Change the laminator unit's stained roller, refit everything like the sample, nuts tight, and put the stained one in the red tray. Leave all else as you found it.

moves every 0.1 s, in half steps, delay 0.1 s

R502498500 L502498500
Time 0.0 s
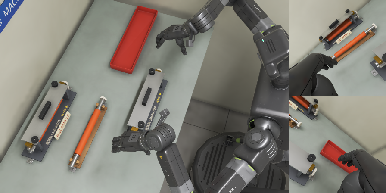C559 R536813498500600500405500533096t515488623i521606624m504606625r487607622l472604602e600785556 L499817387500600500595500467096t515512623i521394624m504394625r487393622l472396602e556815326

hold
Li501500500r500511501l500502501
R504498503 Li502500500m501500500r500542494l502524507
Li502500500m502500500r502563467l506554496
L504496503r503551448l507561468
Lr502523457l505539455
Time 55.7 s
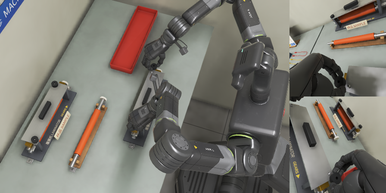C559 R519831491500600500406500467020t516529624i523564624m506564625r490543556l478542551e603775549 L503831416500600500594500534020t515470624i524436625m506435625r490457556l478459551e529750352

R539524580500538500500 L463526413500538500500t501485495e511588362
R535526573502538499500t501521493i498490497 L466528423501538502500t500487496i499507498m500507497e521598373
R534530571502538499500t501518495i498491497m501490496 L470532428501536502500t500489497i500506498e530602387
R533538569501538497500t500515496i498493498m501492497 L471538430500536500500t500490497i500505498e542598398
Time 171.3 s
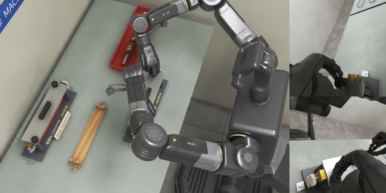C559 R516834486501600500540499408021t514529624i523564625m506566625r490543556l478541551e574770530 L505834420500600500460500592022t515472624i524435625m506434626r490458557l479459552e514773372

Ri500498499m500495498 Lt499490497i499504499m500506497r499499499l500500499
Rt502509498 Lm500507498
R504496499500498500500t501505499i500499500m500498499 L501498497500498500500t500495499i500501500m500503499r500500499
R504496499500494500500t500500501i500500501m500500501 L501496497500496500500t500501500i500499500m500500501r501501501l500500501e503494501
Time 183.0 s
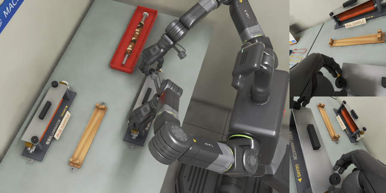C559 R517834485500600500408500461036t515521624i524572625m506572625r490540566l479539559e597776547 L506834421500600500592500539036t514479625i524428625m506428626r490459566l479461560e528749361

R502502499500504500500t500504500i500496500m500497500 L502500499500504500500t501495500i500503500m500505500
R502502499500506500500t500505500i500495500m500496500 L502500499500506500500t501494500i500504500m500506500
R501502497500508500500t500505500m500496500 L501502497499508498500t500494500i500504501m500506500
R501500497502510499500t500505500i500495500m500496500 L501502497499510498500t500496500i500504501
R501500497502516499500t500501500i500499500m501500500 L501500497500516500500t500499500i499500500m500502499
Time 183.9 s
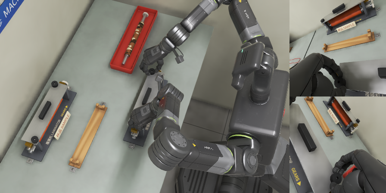C559 R517835485501600500401501483020t515531623i524565625m506567625r490540565l478539558e595774546 L506835421500600500599500517021t516470624i523435625m506434625r490459564l478461558e528750355

R497494499502604499500t503534484i497482493m499480492r500500497l501501498 L503496497500604500500t499484494i499506498m500510496r500500497l501499497e499572380
R497494499503604501500t501528488i498484495m499484494l501501498 L501496497500604500500t499481493i499508497m500512495
R500494500501596502500t500523491i499488496m500488495r500500497l500500498 L501496497503594501500t499479492i499510497m500513495r500500497l500500498
R501496502501588502500t499515495i500493498m500492497r500500497l500500498 L501494497503588501500t499476491i498511497m500514495l500500498e516544434
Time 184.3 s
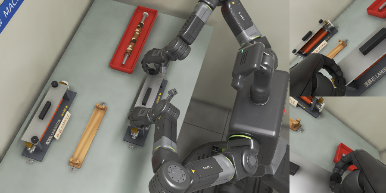C559 R516835485501600500413501550018t516531624i523563625m506566625r490540561l479540555e582767536 L506835421501600499586499449019t518469624i523435624m505434625r490459561l479460555e528762333

R501496502500584500500t499511497i499495499m500494498l500500498e446482438 L501494497502582499500t499475490m500514494r500499497l500500498
R503496501500580500500t499508498i499497499m500495498r500501497l500501498 L502494499502580499500t498476491l500499498e495558466
R503496501502578499500t500505499i499499500m500496499l500501498 L500494500502578499500t498479492i499509497m500513495l500499498e480582477
R503496503502582499500t500504499m500496499e460498448 L499496498502582499500t497481494i499507498m500511496r499499498e472592490
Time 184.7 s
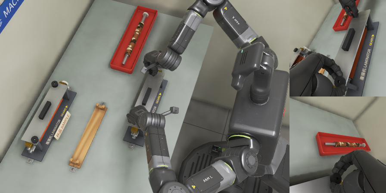C559 R516834485500600500457500590020t515530624i524564625m506567625r490540558l479540553e571764524 L506835420500600499543499410019t517469624i523436625m506435625r490459558l479460553e530771323

R503498503500586500500t500506498m500495498r499502500e467482437 L501496497500588500500t496484494i499506498m500509496l500499499
R503498503500594500500t500507498i499497499r499502500l500501500e470486440 L501496497499594498500t496486495i499505498m500509497r499499499l500499499
R503496503500604500500 L500494500499604498500t495488496m501508497r500499499
R505496503500612500500t500512497i499494498m500493497r500501499 L500494500499612498500t496487496m501511496
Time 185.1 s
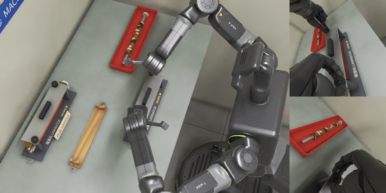C559 R515834485500600500516500599022t515529624i524564625m506567625r490542557l478541551e564761512 L506835420499600499484499401020t517469623i523435625m505433625r490458556l478458551e524785323

R505496503500616500500t501515496i499493498m500492497e474526479 L500496500501618497500t497484495i499509498m500513495
R504496501500616500500t501517495i499492498m499491497 L500494500499618498500t498482494m499514495
R506496500500616500500 L502494499499620498500
R506498500498616501500m499490496 L503496501499620498500t498483494e467502610
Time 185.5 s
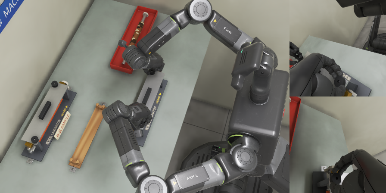C559 R515834486500600501582499557020t515530624i524564625m507566625r490543556l478542551e559766507 L506835420499600500418500442019t515468624i524435625m506433626r490457556l478458551e515790339

R506496500498616501500t500515496i499493498m500491497 L501494502499618498500t499485495i499507498m500513495
R506496500500618500500t500513496i499494498m500492497 L503494503498618501500t498486495i499505498m500511496e487468601
R506496498500616500500t500511497i499495499m500493498l500500499 L503494503498618501500t498487496e501436592
R506496498501612502500t500510497i499496499m500494498 L503494501498616501500t498487496i499504499e514412582
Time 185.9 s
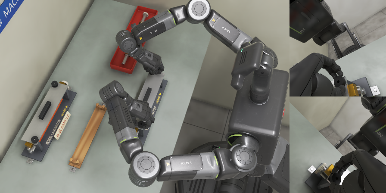C559 R516835486500600500598500478020t515529624i524563625m506566625r490543556l478542551e560771514 L505835420500600501402500521019t515469624i524436624m506434625r490457556l478458551e510789358

R506496498501604502500t500509498i499497499m500495498 L503494501498606501500e518424568
R505498496500588500500t500507498e548502558 L503496501498588501500t499485495i499505499e516444547
R503498497498566501500i500498499m500496498l501500501 L502496499497566499500
R501498497498546501500r500500501 L504496499497548499500t498486495i499504498
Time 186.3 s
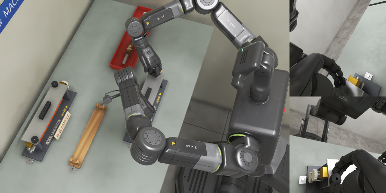C559 R517835486500600501559501419021t514529624i524563625m507566625r490543556l478542551e570769526 L505835420500600501441499581020t515470624i524436625m506434625r490457556l478458551e513774370

R501498497500524500500t502511497i500497499m499495498 L504496499498526501500t498489497i499502499m501508497
Rt502516495i499494498m499491497 Lt498488496e503494503
Rt503521494i498491498m499489496r500500499 Lt499483495i499505499m500510496
Rt503522493m500489496
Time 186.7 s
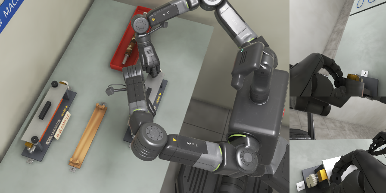C559 R517835486501600500540500408021t514529624i524563625m506566625r490543557l478542551e574769530 L505835420500600500460500592020t515471624i523436624m507434625r490457556l478458551e514773373

Rt503521493 Lt499487496i499503499m500508497
R501496497500498500500t501510497i499496498m500495498 L503496497500498500500t499494499i500501500m500504499
R501496497500494500500t499500500i500500499m499500500r500500501 L503494497500494500500t500501500i500499500m501500500
R501494497500490500500t499499500i500501500m499501500 L501494497500490500500t500501500i500499500m500499500
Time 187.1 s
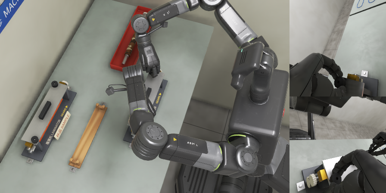C559 R517835486501600500540500409020t515530624i524563625m507566625r490543556l478542551e574769530 L505835420500600499460501592021t515471624i523436624m506434625r490457556l478458551e514772373

R501492497500484500500t500498500i500502500m500502500 L502494499500484500500t500501500i500498500m500498500
R501492497501458502500t500498500i500502500m500502500 L501494497500458500500t500501500i500498500m500498500e498504494
R500494500501420502500t500497500i500503500m500504500 L503494497502420499500t500503500i500496500m500497500
R499496498500392500500t500496500i500505500r500500502l500498502 L501496496501392502500t500505500i500495501m500496500r500501502l500501501e498506461
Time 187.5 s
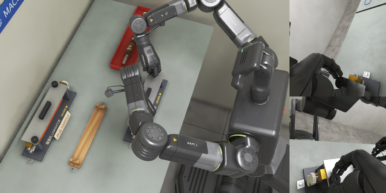C559 R517834486500600500554500416025t515526624i524565625m506568625r490543557l478542552e571770528 L505834421500600499446501584025t515473624i523434625m507432626r490457556l478458551e514772372

R499496496501382497500t500496500i500505500l500499502 L500496494500382500500r500502506l501502505e501502445
R499494496502382499500m500501500r500497504l500498506 L503494495500382500500r500501504l500502504
R501494497500382500500r500499503e466494442 L506494498500382500500r500501507l501502506
R502494499500382500500l500500503 L506494498500384500500i500499500e509522400
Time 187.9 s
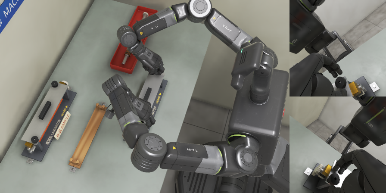C559 R516833486500600500598500479034t515522624i524571625m506571625r490542560l478540554e560772515 L505833420500600499402500521034t515478624i523429626m507428626r490459560l478460555e514773361

R502496499502382499500r500500502l500500502 L506496498501382502500r500501505l501500504
R499496498502382499500i500501500r500500502 L504496499503382501500r500500502l500500502
R501500497500382500500r500500502 L505498503503382501500
R502498499500384500500r500500502l501500501e524456503 L505498503501382502500e550480414
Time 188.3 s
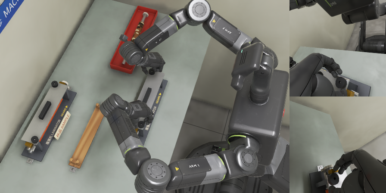C559 R516833485500600500581500558034t515522624i524571625m506571625r490541563l478539558e558768509 L506833420500600499418500442035t515478624i523428626m507428626r490460566l479461559e518776341

R503498501500382500500r500500502e534448508 L505498503500382500500
R504496501500392500500 L505496503501392502500e554446453
R504498499499404498500r500499501 L505498503501404502500
R502498499498416501500 L504496505501416502500e549414507
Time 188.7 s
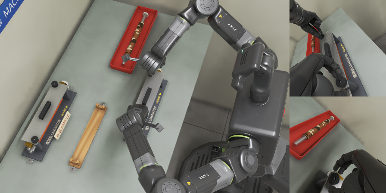C559 R516833485500600501514499599035t515522624i524572625m506571625r490541565l479539559e565760512 L506833420501600499486499401035t515478624i523428626m507428626r490460566l478461560e528769327

R503500501498426501500 L502498506500426500500
R503498501500438500500 L503496503500436500500e544408544
R503498501500446500500e526512540 L504496501500444500500e531438536
R504498499500448500500 L503498501500446500500e517464526
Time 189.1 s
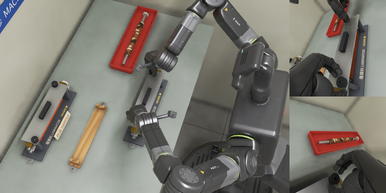C559 R516833485501600500461500592035t515522624i524572625m506571625r490540566l479539559e572759520 L506833420500600499538499408035t515478624i523428626m507428626r490460566l478461560e537751331

R504498499500444500500 L501500502500442500500e504482524
R502498499500436500500 L501498502500434500500e490496520
R503498501498428501500 L501496502501426502500e475510521
R504500501498420501500 L501498504501418502500e462520531
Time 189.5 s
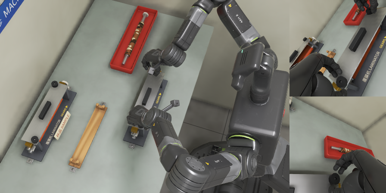C559 R516833485501600501428500569035t515522624i524572625m506571625r490540566l479539559e578762529 L506833420501600499571499430035t515478624i523428626m507428626r490460566l478461560e539747336

R506502500498408501500 L499500504500406500500e448528553
R504502501500398500500 L499500503500396500500e449520576
R503500503500402500500 L500500500500400500500
R503500501498414501500 L502502499500414500500
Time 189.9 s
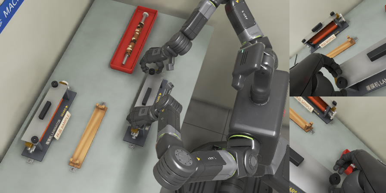C559 R516833485501600501401501513035t515522624i524572625m506571625r490540566l479539559e590769541 L506833421500600500599500487035t515478624i523428626m507428626r490460566l478461560e530751345

R502500499498434501500 L502502499500434500500
R502500499499454503500 L502502499498454501500
R501500497501476502500 L501502497498476501500
Re502496499 L501500497500490500500
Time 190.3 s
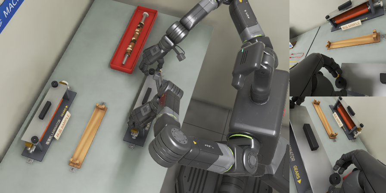C559 R517834485500600500406500465035t515522624i524572625m506571625r490540566l479539559e596775547 L506834421500600500594500535035t515478624i523428626m507428626r490460566l478461560e528749359

hold
hold
Ri500501500 L499498498500502500500t500499500i500501500m500501500
R502500499499502498500t500505500i500495500m500496500 L499500498500504500500t500495500i500505500m500506500
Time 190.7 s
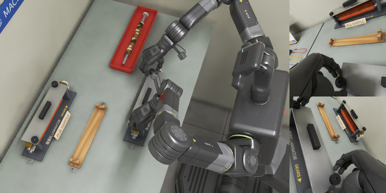C559 R517834485500600501408500462035t515522624i524572625m506571625r490540566l479539559e597775547 L506834421500600500592500539035t515478624i523428626m507428626r490460566l478461560e527749361

R502500499499506498500i500491500 L499500498500506500500
R502500499499508498500t500505500i500494500m500496500 L501500497500508500500t500495500i500506500m500506500
R501500497500510500500t500504500i500496500m500496500 L504500499500510500500t500496500i500505500m500505500
R501500497500514500500t500504500i500501500m501500500 L504500499500516500500t501492498i500504499m499505498
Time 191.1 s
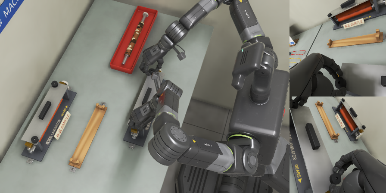C559 R517834485501600500407501465025t515527624i524565625m506568625r490540566l479539559e597775547 L506834421500600500594500535025t515474624i523433626m507434626r490460566l478461560e527750360

R502498499500524500500t501508498i499496499m500496499 L502500499500524500500t503472489i498513495m499514493r500500498l500499498e503500478
R502498499500550500500t503526491i498488496m500488495r500500498l500500498e484488489 L501498497502550499500t505458478i497521491m499522488r500500497l501500497
R501496497502576499500t506539480i497479492m499479490r500500497 L503496497502576499500t503462481i497518493m499520490r500500497l501499497
R499496496502594499500t504532485i497482494m499482492r500500497l501500497 L503494497502594499500t501470487i498513495m498517492r500500497l501499497e499550387
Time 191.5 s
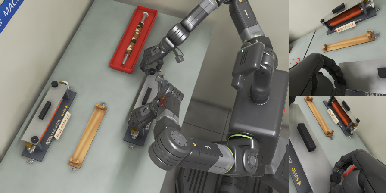C559 R517835485501600499401501483020t515531624i524565625m506567625r490540565l479539559e595773546 L506835421500600500599500516018t517470624i523437624m507435625r490460564l479461558e528750355

R497496497502604499500i497481493m499481492r500500497 L503496497500602500500r500500497
R497494497503604501500t505536482i497479492m499479491r500500497l501501498 L503496495501604502500r500500497l500500498
R499494498503594501500t505538481i497478492r500500497l500500498 L501496496503594501500t499473489m501516493r500500497l500500498
R500494500500586500500t505537482i497481493m500481491r500500497l500500498 L501496496502584499500t498476490i499512496m501515494l500500498
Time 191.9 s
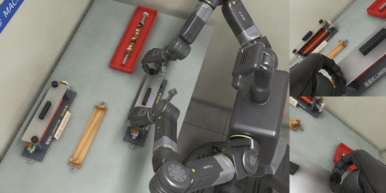C559 R516835485501600500413501550018t514531624i524563625m506565625r490540562l479540556e583766535 L506835421500600499586499449018t518469623i523437625m504435625r490460560l479460555e528761333

R500496500500582500500t505532486i496485494m500484493l500500498e446484440 L501496497502580499500t497478491i499511496m501514494r500499497l500499498
R500496500500580500500t505525490i497488496m500487495r500501497l500501498 L501496497502580499500t497479492m500513494l500499498e495560466
R501496502500578500500t504520493i497491497m499490496l500501498 L501494497502578499500t497480493i498509497e484576476
R501496502500582500500t504516495i498492498m500492497l500501498 L499494498500580500500t498478492i498510497m500514494r499499499l500499499e472590490
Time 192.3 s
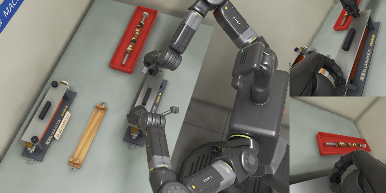C559 R516835485500600500456500590019t514531624i524563625m506565625r491540558l479540553e571763523 L506835421500600500544500410019t517469623i524437624m506435625r490459557l478459552e530771323

R503496501502586499500t503513496i498494498m500493497r499501499e461498445 L499496498500586500500t498475490i498512496m499515493
R503496501502592499500t503510497i499495498m500494497l500501499e468482435 L499496496502594499500t499472489i498513496m499517493r500498499
R503496501500602500500m500495498r499502499e470490440 L499496498501604497500t499472488i498514495m499517492
R501496504500610500500t502515496i499492498m499492497 L499496498499612498500m500518492
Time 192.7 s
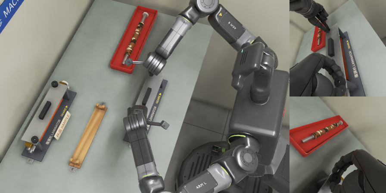C559 R516835485501600500515500599020t515530624i524564625m506566625r490541557l478541551e564762512 L506835420500600500486499401018t517469623i524436625m506435625r490458556l478458551e524785323

R501496504500616500500t502522492i498488496m499489495 L500496500499618498500t498473489
R503496503500616500500t503529489i497485495m499486494 L500494500499618498500
R505496503500618500500t504527489i497487495 L500494500499620498500e460508604
R507496502500616500500t504523492i498488496m500488495 L500494500500620500500t498475489i498513495m499518492
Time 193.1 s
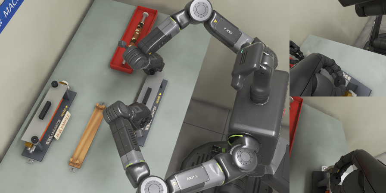C559 R515835486500600500581500559019t514530624i524563625m506565625r490542556l478542551e559766507 L506835420500600500420500441018t516469623i524437625m506434625r490457556l478458551e515790338

R506496500500616500500 L500494500500620500500t497476490i498512496m500517492e476496605
R506496500500616500500t504524491 L501494502498618501500e486474599
R506496500500616500500t505526490m500487495 L501494502498618501500e500438590
R508494497500614500500 L503494501498616501500e513414584
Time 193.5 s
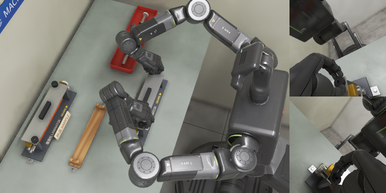C559 R516835486500600500598500480019t512530624i524562625m506565625r490542556l478542551e560770513 L505835420500600501402500520018t517469623i524437624m506434625r490457556l478458551e510789358

R507496496500604500500t510526490m499486494e548498562 L502494499498604501500e521420569
R504496492500590500500t510524492i498493498e550506563 L499496498498592501500t493474489i498514495m499516493e522440554
R501498491500570500500t510522492i498496498m498486494e543512553 L499498498498572501500
R497496491499550503500t506519493i499498499e531508536 L500498500498550501500
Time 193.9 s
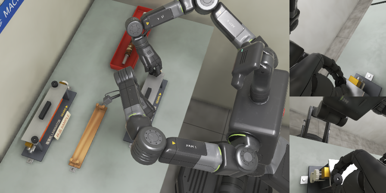C559 R517835487501600501560500420016t514532623i524557624m507567625r490542556l478542551e569770526 L505835420500600501440500580018t520469623i524437624m507435625r490457556l478458551e513774370

R492496490499528503500t499514495i499498499m499486495 L500498500500528500500t490474489
Rt497514496i499497500m500483494
Rt497516494i499496499m499483493 L502498499500504500500t488474488
Rt496516494i500497499m499485494 L502498499
